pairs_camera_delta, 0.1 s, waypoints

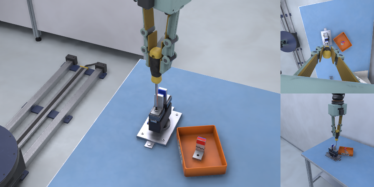R 45 -85 1043, 0 76 66, 76 42 -49, 31. Camera 881, -1 -76 -65

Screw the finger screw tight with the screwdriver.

position x=+1 y=+5 z=+0 rotation rx=+0.3 ry=+22.9 rz=+19.1 grip=-31
